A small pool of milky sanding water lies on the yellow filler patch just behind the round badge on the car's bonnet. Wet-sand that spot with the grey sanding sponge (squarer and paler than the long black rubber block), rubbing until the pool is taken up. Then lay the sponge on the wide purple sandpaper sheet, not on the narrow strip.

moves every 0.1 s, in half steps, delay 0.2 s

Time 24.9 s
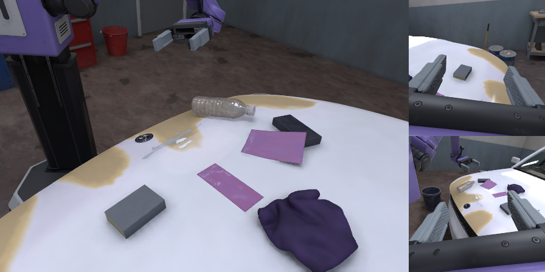C539 R350542360595507531532468411094e254510409 L488563409459507409413525542094e460494440

hold
L498504486504500499500
L495510463510502494500
L492520428519504489500
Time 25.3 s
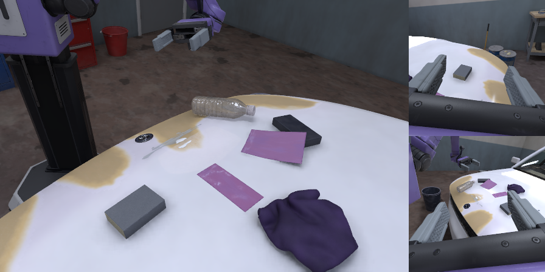C539 R350542360595507531532468411094e254510409 L488563408459508409413525542094e460494439

L489530397527504485500
L487538375533504483500
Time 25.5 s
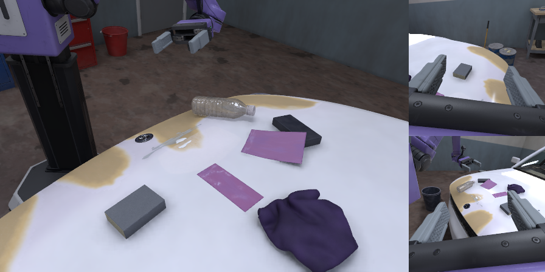C539 R350542360595507531532468411094e254510409 L487564403458513410414525544094e457495434

L486542368536504480500
L486546368537504479500e414536397
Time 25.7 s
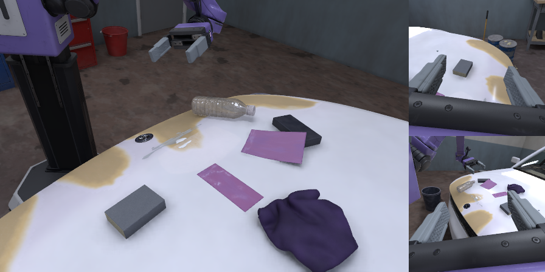C539 R350542360595507531532468411094e254510409 L486567392458524413416525548094e451496425

L486548371539504481500e414546403
L486552371537504482500e417556410
